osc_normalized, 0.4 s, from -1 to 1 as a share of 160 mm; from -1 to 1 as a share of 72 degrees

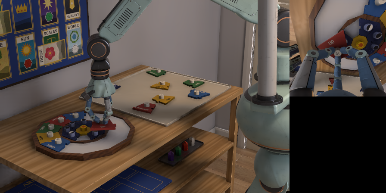R 421 386 77, 0 0 -100, 95 -31 0, 16, tips 0 -16 146, 14 8 146, -14 8 146. Base. Camera -548 1357 707, 58 -72 -37, -78 -62 -1

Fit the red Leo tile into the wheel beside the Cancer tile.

[0.077, 0.610, -0.056, -0.004, -0.002, -0.146, 0.98, 0.000, 0.000, 0.000, 0.000, 0.000, 0.000, 0.000, 0.000, 0.000, 0.000, 0.000, 0.000]
